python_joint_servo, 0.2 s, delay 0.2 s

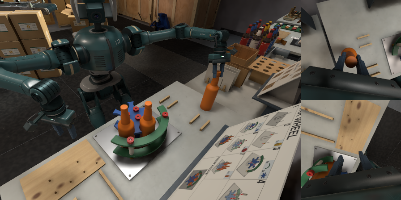R joints 129 65 -123 102 -74 90 85, 433 -360 214, -1 0 -100, -80 -60 1, 48. L joints 110 62 -99 71 -78 80 -16, 567 440 252, 33 -15 -93, -41 -91 0, 31. Torso joints 368. Base. Camera 919 -362 724, -57 49 -65, 63 78 3
right.servo_j([2.248, 1.140, -2.146, 1.781, -1.296, 1.577, 1.487])
right.gripper.move(0.048)
left.servo_j([1.914, 1.089, -1.725, 1.240, -1.368, 1.402, -0.274])
left.gripper.move(0.031)
torso.move(0.368)
base.move(0.000, 0.000, 0.000)

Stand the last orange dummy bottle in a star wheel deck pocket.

right.servo_j([2.249, 1.144, -2.146, 1.782, -1.297, 1.577, 1.485])
left.servo_j([1.983, 1.051, -1.682, 1.271, -1.352, 1.494, -0.237])
left.gripper.move(0.000)
